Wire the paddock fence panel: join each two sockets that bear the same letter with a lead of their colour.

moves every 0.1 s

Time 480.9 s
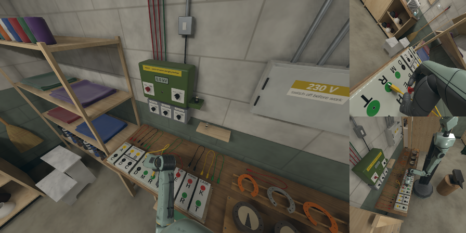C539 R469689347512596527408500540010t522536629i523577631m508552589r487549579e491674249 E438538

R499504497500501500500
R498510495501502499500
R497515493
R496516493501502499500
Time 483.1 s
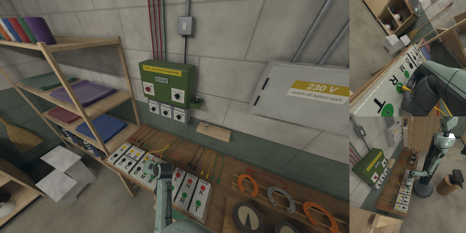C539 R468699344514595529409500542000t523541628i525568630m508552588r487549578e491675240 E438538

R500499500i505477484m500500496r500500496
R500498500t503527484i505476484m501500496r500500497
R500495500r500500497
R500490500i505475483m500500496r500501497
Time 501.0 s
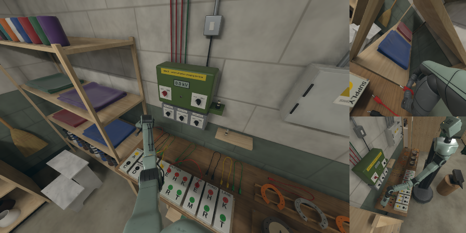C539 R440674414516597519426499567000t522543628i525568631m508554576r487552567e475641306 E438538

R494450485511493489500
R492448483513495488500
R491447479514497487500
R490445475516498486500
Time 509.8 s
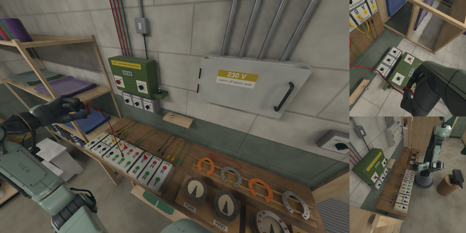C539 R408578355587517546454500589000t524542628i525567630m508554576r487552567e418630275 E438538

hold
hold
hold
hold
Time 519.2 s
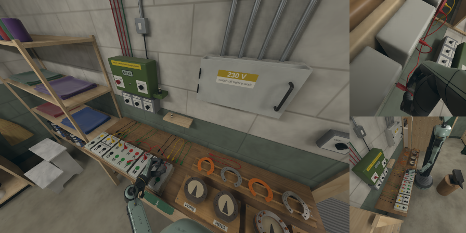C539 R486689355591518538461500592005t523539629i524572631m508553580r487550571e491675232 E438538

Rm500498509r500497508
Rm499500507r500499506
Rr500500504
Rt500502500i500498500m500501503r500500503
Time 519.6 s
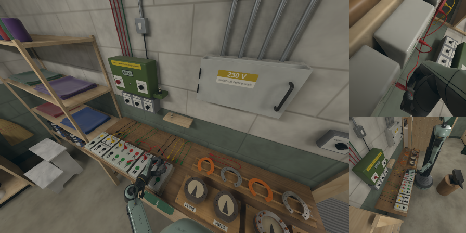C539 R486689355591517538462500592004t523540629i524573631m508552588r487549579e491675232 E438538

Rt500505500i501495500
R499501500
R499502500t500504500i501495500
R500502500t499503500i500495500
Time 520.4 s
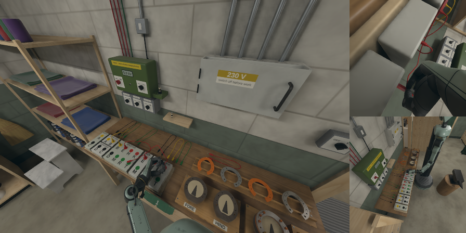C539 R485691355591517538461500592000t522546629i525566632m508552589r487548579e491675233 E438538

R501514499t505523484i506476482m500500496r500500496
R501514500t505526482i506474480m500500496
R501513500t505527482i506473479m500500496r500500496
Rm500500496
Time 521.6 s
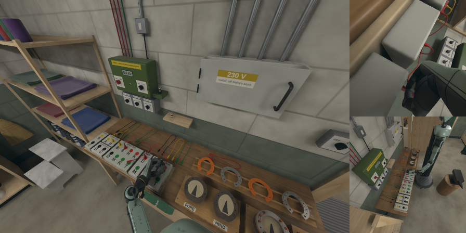C539 R485691355591518538461500592000t521545629i525566631m508553582r487549573e491675233 E438538

R501499500t500496500i499505501
R501497500t500494500i499509500m500500502r500500502
R500496500t501491500i499511499m500499504r500500504
R497496499i499507499m500500506r500500505
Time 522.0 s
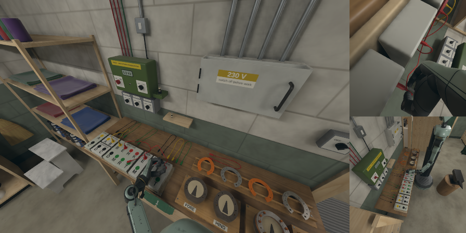C539 R485690354591517538462500592007t522538629i523577631m508552585r487549576e491675232 E438538

R494495498i500503499r500500504
R491490496m499501503
R487484494i500499500
R484476495500500501500m500500501r500500501
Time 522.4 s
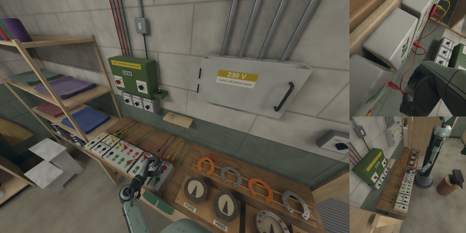C539 R480685352591518538461500592011t522535629i523578631m508553589r487549579e491675233 E438538

R482470496499500503500m500500501
R478470500497501508500
R472475506495501514500
R466484511492501522500
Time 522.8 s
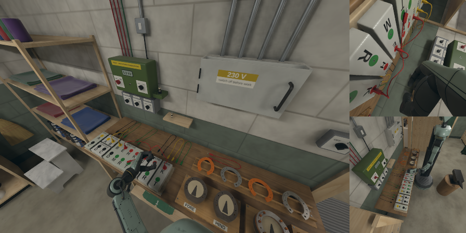C539 R469673353587535536462499592011t522535629i523577631m508552589r487549580e485675240 E438538

R461493515489502529500
R458497517487502532500
R458498518487501534500
R459500518487501535500
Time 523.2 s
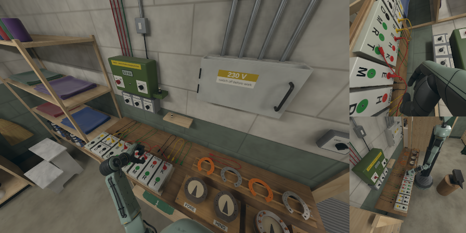C539 R449674360559578523464499593011t522535629i523577631m508552589r487549580e473671257 E438538

R460501517487502534500
R461503517488502533500
R463506517489501531500
R470514513491501526500
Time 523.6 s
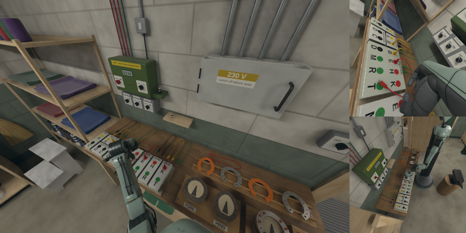C539 R430677367517598506466500594011t522535629i523577631m508553589r487549580e469665271 E438538

R478522508493501519500
R487527503497501511500
R494528499499501506500
R498523497
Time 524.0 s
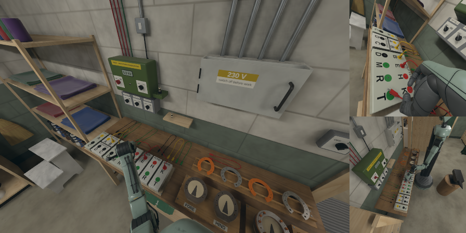C539 R424688367502600500467501595011t522535629i523577631m508553589r487549580e472666271 E438538

R500515498
R501508499
R501503500
hold
R500500500
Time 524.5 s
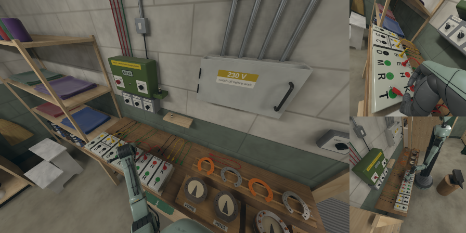C539 R424691367502600500467500595011t522535629i523577631m508553589r487549580e473667269 E438538

hold
hold
R497505499500499500500
R494510497500498500500
R493514496500498500500
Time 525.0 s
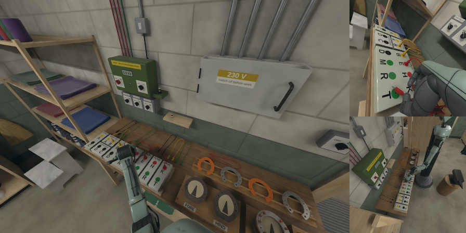C539 R422694366502600500466500594011t522535629i523577631m508553589r487549580e473667268 E438538

R493516497501498500500
R495515498
R498511499
R500508500500500500500
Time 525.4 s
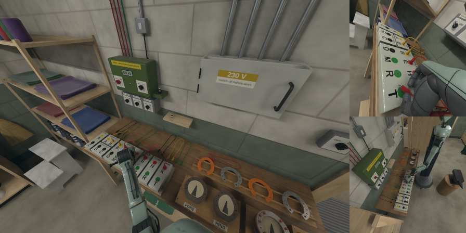C539 R420700366502600501464500593011t522535629i523577631m508553589r487549580e473668266 E438538

R500505500
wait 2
R500500500
hold
Rt500502500i500498500
Rt500505500i501495500
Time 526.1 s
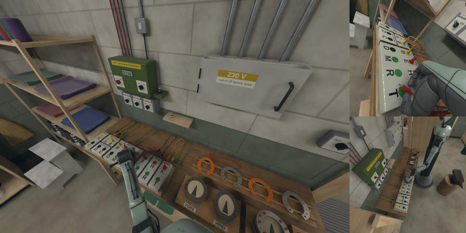C539 R420701366502600501464500593010t522536629i523577631m508553589r487549580e473668266 E438538

Ri501494500
Ri501494500
Ri500494500
Rt500501500i500494500
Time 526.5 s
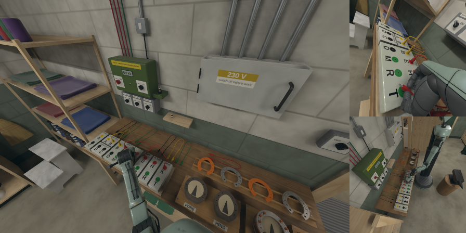C539 R420701366502600501464500593002t522540629i524570631m508553589r487549580e473668266 E438538

Rt500502500i501494500
Rt501502498i501496497
Rm500500498r500500498
R500500499t501505498i501495498
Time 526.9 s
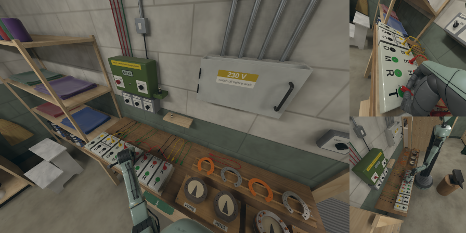C539 R420700366502600501464500593001t523540628i525567630m508553589r487549579e473668266 E438538

R500497500t500506498m500500497r500500497
R500492500t500507498i501495498
R500485500i501494496m500500498
R499476500
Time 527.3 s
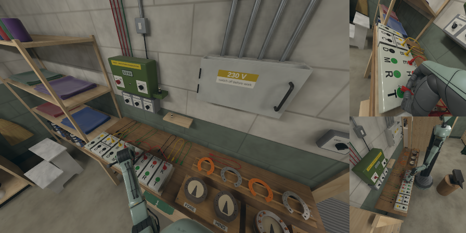C539 R421697366502600501464500593000t522541629i525567632m508553586r487549576e473667267 E438538

R499469500500500499500t501508497i501492496m500500498r500501499
R500464502502499496500
R501464503504498492500t501509496i501491495r500500498
R501467506508497486500
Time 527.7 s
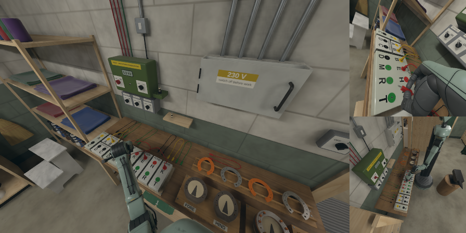C539 R421682367508600505463498593000t522541629i525567632m508553584r487549575e469665271 E438538

R501471508511497480500t501510496i502490494m500500499r500500499
R501474509513496476500
R502478510514495474500t501511495i502489493
R502483511514495474500
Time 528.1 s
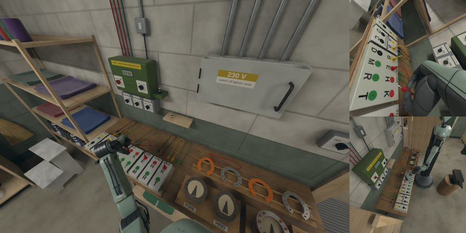C539 R423670371539589525456495590000t522541629i524567632m508553583r487549574e462662272 E438538

R503488510515495474500t502512494i503488492m500500499r500500499
R503496510515495474500
R504504511515495474500t502513494i503486492
R504510511515494474500
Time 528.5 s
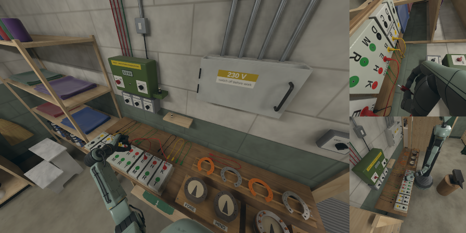C539 R426666377567559545447495585000t523541629i527566631m508553583r487549573e459663268 E438538

R505514511515494475500t502514493i501486491m500500499r500501499
R505514510514495477500
R505512508511496480500t502516492i503485490
R503509506508497486500
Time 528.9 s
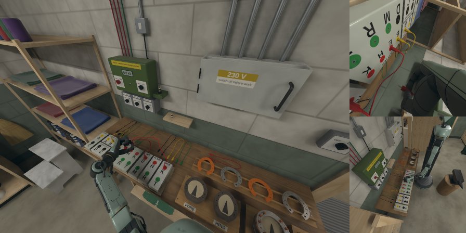C539 R428669382578522559440498580000t523541629i525566632m508553582r487550572e461666263 E438538

R502506504505498492500t502517491i503484489m500500499r500500499
R501502502502499497500
Rt502517491i502482488
hold
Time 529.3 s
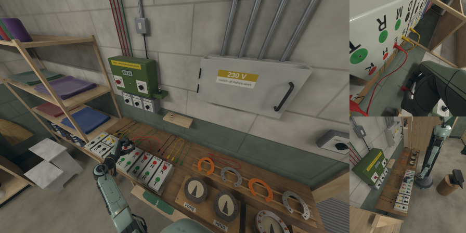C539 R429671384578514561439499579000t523542629i526567632m508553581r487550572e462666263 E438538

R501500499500500500500t503518490m500500499r500500499
hold
R500500500t503520489i504481487
hold
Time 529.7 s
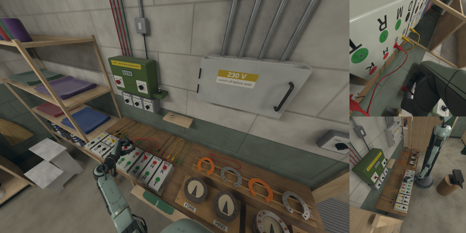C539 R429671383578514561439499579000t523542629i525566632m508553580r487550571e462666263 E438538

Rt502521488i504480486m500500499
hold
Ri504479485r500501499
Rt503522487m500501499
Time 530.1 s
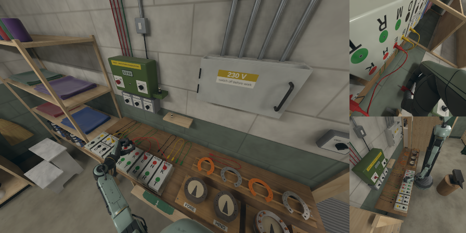C539 R429671384578514561439499579000t523542629i525566632m508553579r487550571e462666263 E438538

Rt503523487i504478484
hold
Rt504524486i505477483m500500499r500500499
hold
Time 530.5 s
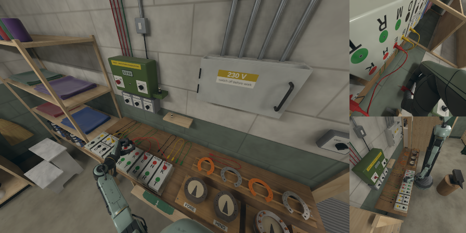C539 R429671384578514561439499579000t523542629i525566632m508554578r487551570e462666263 E438538

hold
Rt504525485i506476482
hold
Rt503526483i506475481m500500499r500500499
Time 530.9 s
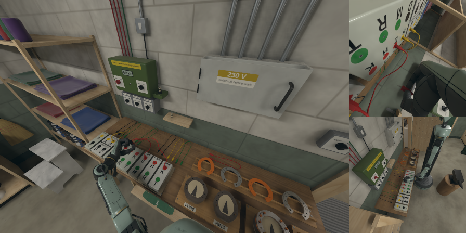C539 R429671384578514561439499579000t523542629i525566631m508554578r487551569e462666263 E438538

hold
hold
Rt504528483i506474480
hold
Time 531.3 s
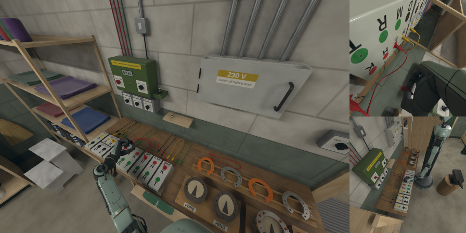C539 R429671384578514561439499579000t523542629i525566632m508554577r487551568e462666263 E438538

R500502500
R500508500
R500516500
R500527500499500500500
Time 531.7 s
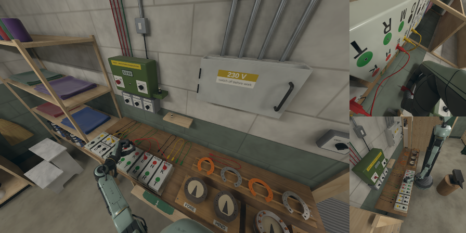C539 R429674384578514561439499579000t523542629i525566632m508554577r487551568e462666263 E438538

R500534500
R500534500
R500529500499499501500
R500521500
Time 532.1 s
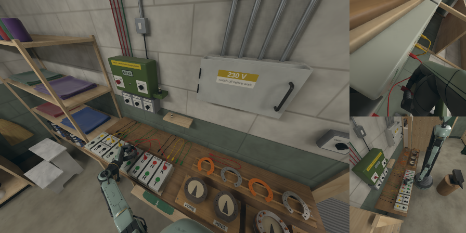C539 R429689384578515561438500579000t523542629i525566632m508554577r487551568e462666263 E438538

R500513499
R500507500
R500504500
hold
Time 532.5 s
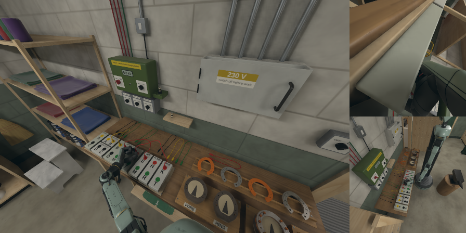C539 R429693384578515561438500579000t523542629i525567632m508554577r487551568e462666263 E438538

R500501500
hold
hold
hold
R500503500
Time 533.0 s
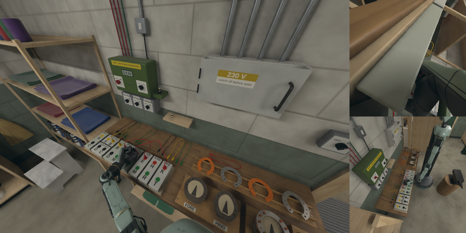C539 R429693384578516561438500579000t523542629i525567632m508554577r487551568e462666263 E438538

R500504500
R500505500
R500505500
hold
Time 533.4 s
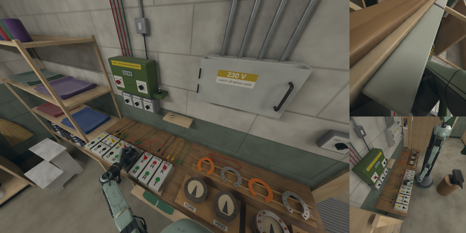C539 R429694384578515561438499579000t523542629i525567632m508554577r487551568e461666264 E438538

hold
hold
R500502500t502515492i503485491
R501501500t501500500i500499500
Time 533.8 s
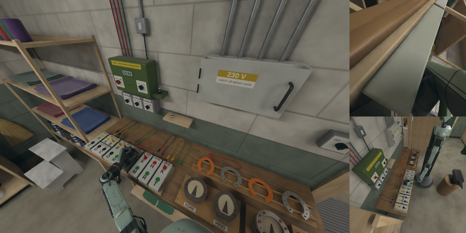C539 R429694384577516561438500578000t522542629i524567632m508554577r487551568e461666264 E438538

R501500500t500499500i500501500
hold
Rt500499500i500501500
R500499500t500499500i500501500
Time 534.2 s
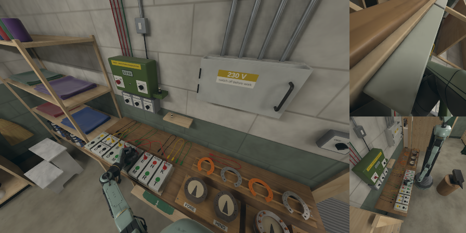C539 R429694383578516561438500579001t522541629i524568632m508554577r487551568e462666263 E438538

R500495500t500495499i499505499m500500501r500500501
R500491500499500501500t500496499i499507498m500499506r500498505
R501488500t500499500i500504499m500500507r500499506
R501487500t500502500m500500507r500499507
